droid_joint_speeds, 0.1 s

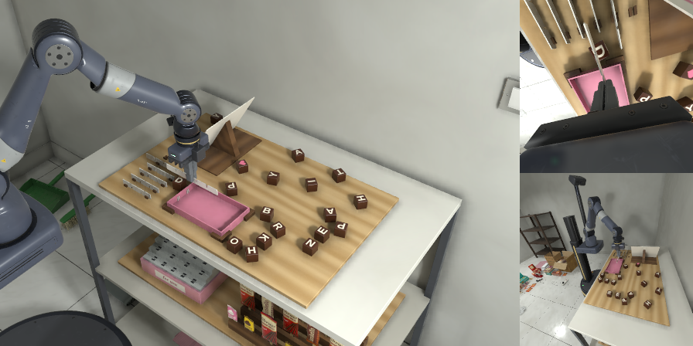R joints 33 44 80 1 56 -123, 476 -263 83, 1 1 -100, 100 0 1, 1. Torso joints 520. Base. Camera -382 -1138 1085, 62 46 -63, 60 -80 0

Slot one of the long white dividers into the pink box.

[0.27, 0.21, -0.38, 0.00, 0.17, -0.26, 1.00, 0.000, 0.000, 0.000, 0.00]
